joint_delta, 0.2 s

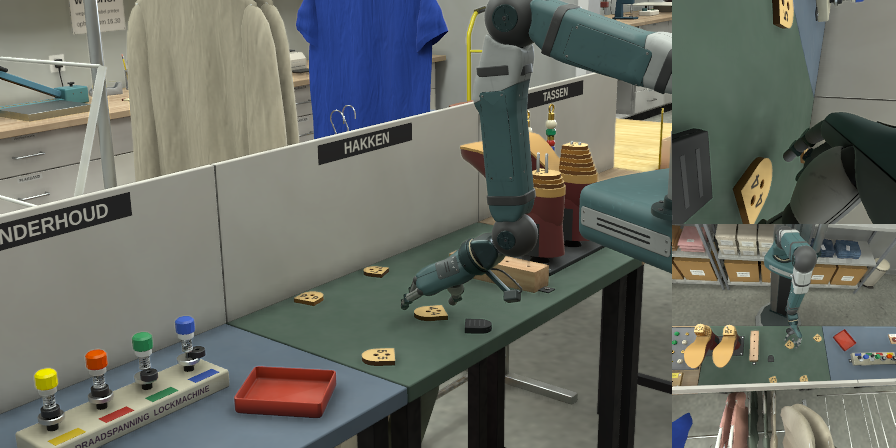R joints -34 63 124 -61 -58, 478 257 828, 68 -16 -72, 23 97 0, 51, tips 15 1 124, 15 92 125, 6 43 74. Torso joints 738. Base. Camera -924 1005 1440, 89 -36 -28, -39 -92 -4

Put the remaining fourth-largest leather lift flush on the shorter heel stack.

R500503498498501493t500505500i500494500m500500500
